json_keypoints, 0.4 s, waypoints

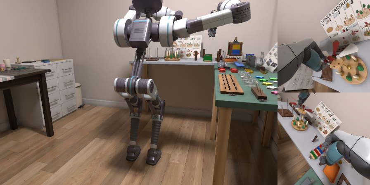R 553 -519 1058, 0 0 -100, 91 42 0, 24, tips 21 36 153, 34 80 154, 9 80 154. L 704 -89 1039, -6 27 -96, -87 -49 -8, 0, tips 22 -43 153, 25 -70 155, 9 -56 79. Base. Camera -1491 -496 1032, 91 32 -26, 33 -94 -2
{"right": {"points": [552.9, -519.1, 1178.3, 532.5, -528.2, 1058.3, 572.7, -509.4, 1058.3], "thumb": [20.9, 35.6, 153.4], "index": [33.7, 80.4, 154.4], "middle": [8.7, 80.5, 154.4]}, "left": {"points": [711.6, -120.9, 1154.3, 695.3, -94.0, 1038.1, 712.7, -84.3, 1039.7], "thumb": [22.2, -43.1, 152.9], "index": [24.6, -70.2, 155.0], "middle": [9.0, -56.1, 78.9]}, "base": [0.0, 0.0, 0.000]}

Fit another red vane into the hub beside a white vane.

{"right": {"points": [552.8, -519.2, 1178.3, 532.3, -528.4, 1058.3, 572.7, -509.4, 1058.2], "thumb": [20.9, 35.8, 153.4], "index": [33.6, 81.2, 154.4], "middle": [8.7, 80.4, 154.4]}, "left": {"points": [712.8, -114.1, 1148.9, 694.8, -93.7, 1031.6, 712.0, -83.6, 1032.5], "thumb": [24.3, -53.2, 149.9], "index": [26.2, -59.3, 151.4], "middle": [9.0, -55.2, 78.9]}, "base": [0.3, 0.0, 0.000]}
